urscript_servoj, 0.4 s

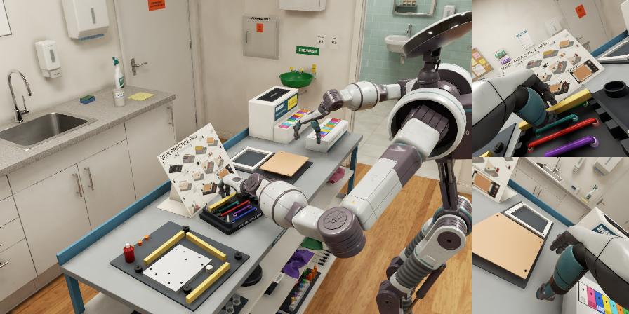R joints 67 64 -63 123 -138 71 -121, 632 -272 131, 0 0 -100, 100 -1 0, 100, tips 22 -2 153, 30 119 155, 6 119 154. L joints 40 63 -42 107 23 -27 48, 736 343 76, 43 -15 -89, -87 17 -46, 11, tips 21 -41 153, 34 -71 155, 9 -73 154. Torso joints 531. Base. Camera -117 1633 1023, 48 -76 -44, -85 -52 -3
servoj([1.1747, 1.1249, -1.0989, 2.1413, -2.4148, 1.2444, -2.1037]) # right
rq_move(40) # right
set_thumb([0.022, -0.002, 0.153]) # right
set_index([0.030, 0.119, 0.155]) # right
set_middle([0.006, 0.119, 0.154]) # right
servoj([0.6980, 1.1046, -0.7255, 1.8591, 0.4100, -0.4660, 0.8391]) # left
rq_move(232) # left
set_thumb([0.021, -0.041, 0.153]) # left
set_index([0.034, -0.071, 0.155]) # left
set_middle([0.009, -0.073, 0.154]) # left
set_torso([0.531])
set_base([0.000, 0.000, 0.0000])

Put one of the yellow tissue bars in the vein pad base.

servoj([1.1748, 1.1240, -1.0993, 2.1394, -2.4145, 1.2439, -2.1046]) # right
set_middle([0.006, 0.118, 0.154]) # right
servoj([0.7579, 1.1061, -0.7806, 1.8640, 0.4608, -0.5440, 0.7785]) # left
rq_move(255) # left
set_thumb([0.022, -0.052, 0.149]) # left
set_index([0.033, -0.065, 0.153]) # left
set_middle([0.009, -0.069, 0.152]) # left
